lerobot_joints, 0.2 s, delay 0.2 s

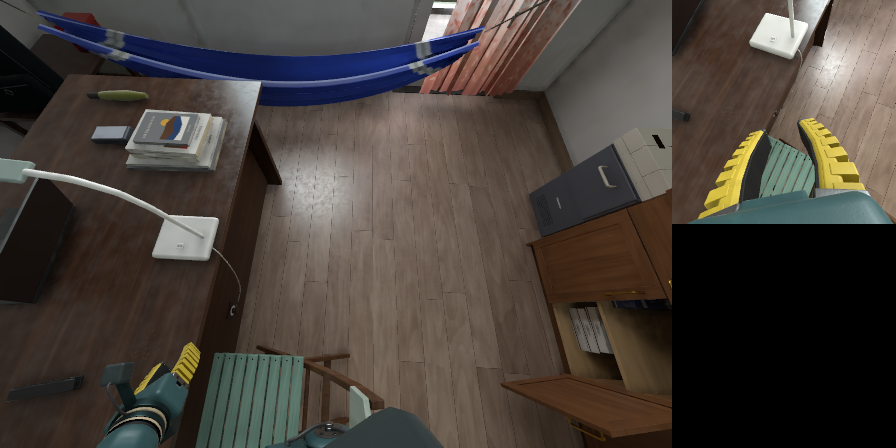R joints -64 -2 31 100 -27 -109 -138, 315 291 984, 52 7 -85, 14 -99 0, 39. Torso joints 318. Base. Camera 249 -26 1489, 32 -17 -93, -47 -88 0
{"j1.pos": -63.8, "j2.pos": -1.6, "j3.pos": 31.4, "j4.pos": 100.0, "j5.pos": -27.2, "j6.pos": -108.6, "j7.pos": -137.7, "grip.pos": 42, "t1.pos": 318.1, "forward.pos": 0.0, "left.pos": 0.0, "turn_left.pos": 0.0}

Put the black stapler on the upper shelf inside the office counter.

{"j1.pos": -63.9, "j2.pos": -1.2, "j3.pos": 31.4, "j4.pos": 99.6, "j5.pos": -27.2, "j6.pos": -108.5, "j7.pos": -137.6, "grip.pos": 41, "t1.pos": 318.1, "forward.pos": 6.5, "left.pos": 9.6, "turn_left.pos": 1.4}
